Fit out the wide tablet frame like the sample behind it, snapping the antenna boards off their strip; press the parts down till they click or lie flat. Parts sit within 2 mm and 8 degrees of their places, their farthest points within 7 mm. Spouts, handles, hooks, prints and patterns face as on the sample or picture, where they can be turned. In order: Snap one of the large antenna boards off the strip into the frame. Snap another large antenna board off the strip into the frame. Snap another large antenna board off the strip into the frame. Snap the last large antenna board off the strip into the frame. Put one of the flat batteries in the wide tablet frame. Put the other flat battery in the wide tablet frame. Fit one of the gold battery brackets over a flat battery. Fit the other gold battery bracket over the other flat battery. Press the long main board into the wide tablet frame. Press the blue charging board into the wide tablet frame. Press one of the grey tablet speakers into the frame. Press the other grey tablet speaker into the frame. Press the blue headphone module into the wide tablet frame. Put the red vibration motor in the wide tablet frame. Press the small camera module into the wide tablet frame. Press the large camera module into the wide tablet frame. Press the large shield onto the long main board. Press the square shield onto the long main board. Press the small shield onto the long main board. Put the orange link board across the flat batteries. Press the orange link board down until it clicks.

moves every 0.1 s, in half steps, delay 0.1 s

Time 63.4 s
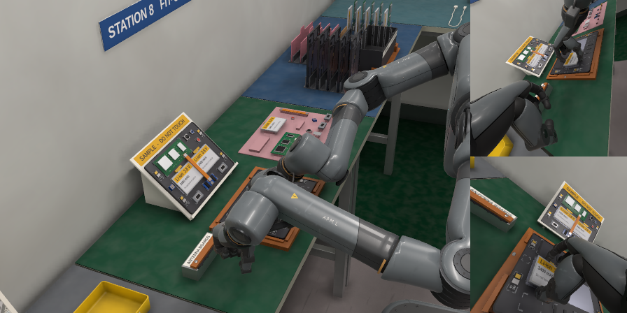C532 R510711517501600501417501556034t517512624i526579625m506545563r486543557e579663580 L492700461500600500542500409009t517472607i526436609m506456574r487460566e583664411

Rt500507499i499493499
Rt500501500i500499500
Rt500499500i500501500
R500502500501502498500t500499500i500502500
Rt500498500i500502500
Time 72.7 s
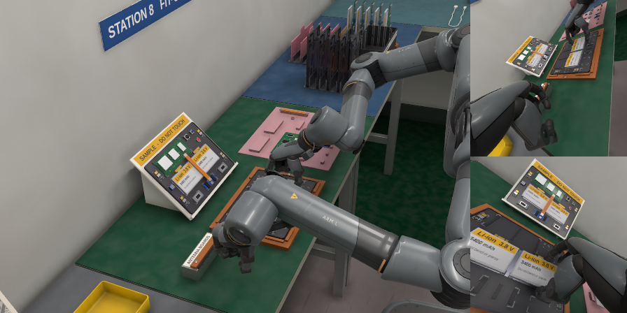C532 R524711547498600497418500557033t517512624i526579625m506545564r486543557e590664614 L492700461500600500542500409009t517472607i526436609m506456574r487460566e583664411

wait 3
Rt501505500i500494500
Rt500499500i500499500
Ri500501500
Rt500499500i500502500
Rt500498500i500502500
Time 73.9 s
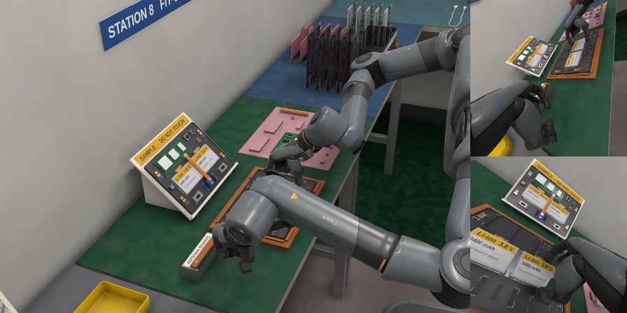C532 R524711547498600497418500557037t517510624i527582625m506545564r486543557e590664614 L492700461500600500542500409009t517472607i526436609m506456574r487460566e583664411

R502476501
R510468513m500500502r500499501
R520470533t500501500m500499506r500499505
R526480540m500500506r500497507
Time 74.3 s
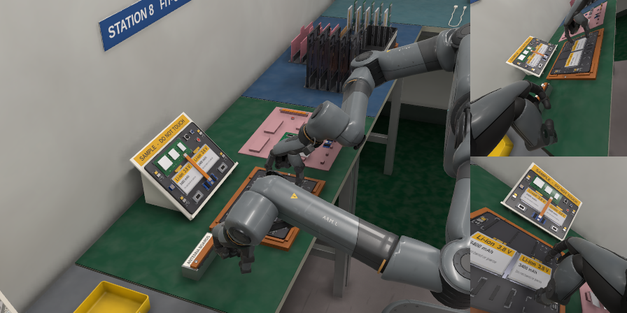C532 R525707548498600497418500557039t517508624i527582625m506545564r486543557e590663615 L492700461500600500542500409009t517472607i526436609m506456574r487460566e583664411

R523492537t500502500m500500506r500498507e522492534
R514498522m500500506r500499505
R505500509r500500503
Rr500500502
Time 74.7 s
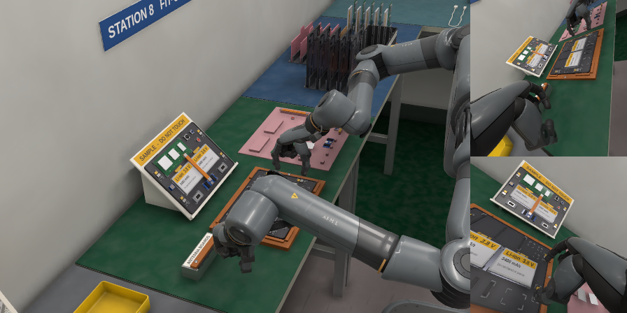C532 R529704555498600497418500557038t517509624i527582625m506544572r487540565e595661622 L492700461500600500542500409009t517472607i526436609m506456574r487460566e583664411

R500500500
Rm500500501
Ri500502500
Rt500495501i501507501
Rt500487500i502515500
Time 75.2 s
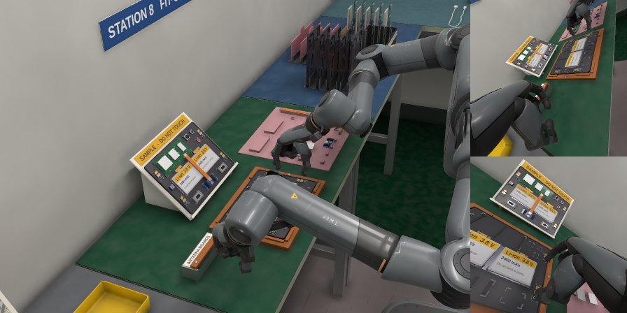C532 R529704555498600497418500557038t517509624i527583625m506544575r487540567e595662622 L492700461500600500542500409009t517472607i526436609m506456574r487460566e583664411

Rt500481499i502519499
Rt500482498i501516498
hold
hold
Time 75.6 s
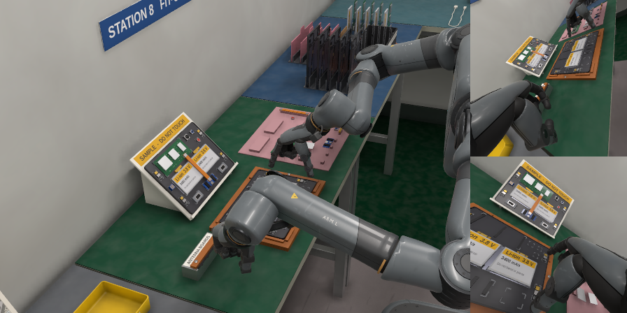C532 R529704555498600497418500557068t517490623i529604624m506544575r487540567e595662622 L492700461500600500542500409009t517472607i526436609m506456574r487460566e583664411

hold
hold
R502484501t500505502i499494501
R504470506500496500500t500511502i499489501
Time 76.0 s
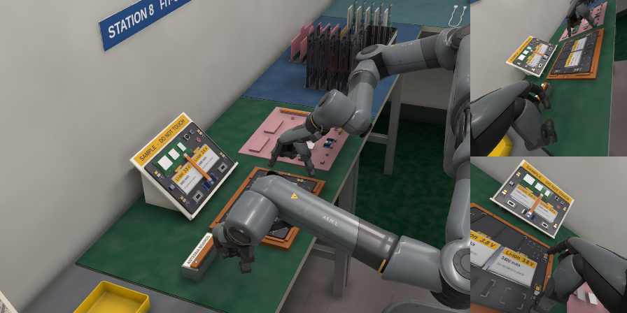C532 R530704555499600497418500557070t517487622i529604624m506544575r487540567e595662622 L492700461500600500542500409009t517472607i526436609m506456574r487460566e583664411

R517468530500482500500i499489500
R535476555500466500500t500512501i499492499
R551488577500452500500t500508500i499493493e604460595
R559502590500442500500i499489487e633448594
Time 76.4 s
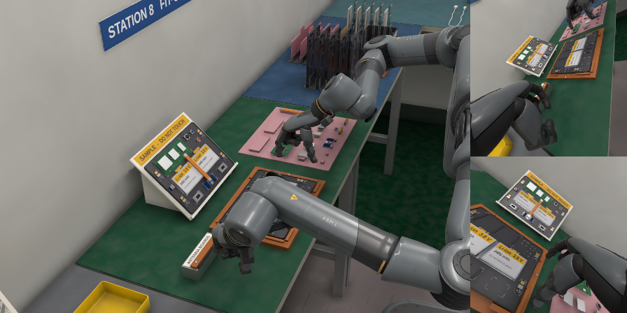C532 R534698563498600497409500541050t517500625i528590625m506544575r487540567e602658631 L492700461500600500542500409009t517472607i526436609m506456574r487460566e583664411

R561510593501440498500t500502496i499489485e651436583
R562512591501440498500t500506491i499490489e655420560
R560512590502440501500t500512484i499490495e648408536
R560512590502440501500t500511486i500497499e630398512
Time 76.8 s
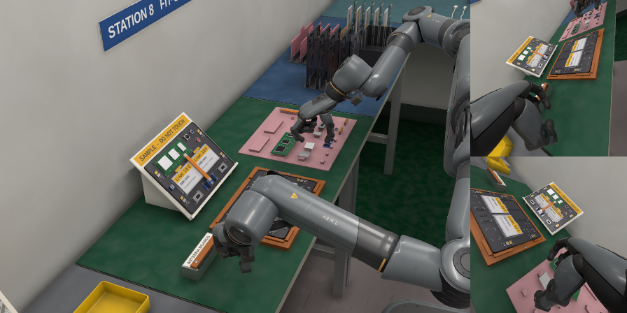C532 R548700584500600498400500496036t517508619i527576609m506544575r487540567e633644649 L492700461500600500542500409009t517472607i526436609m506456574r487460566e583664411

R555510584501444498500t500510491i500496500
R549510581501448498500t500504499i500499500
R544508574500454500500t500501500i499494499m500500499r500500499
R541508569500456500500t500501500i500499500m500499500r500500501
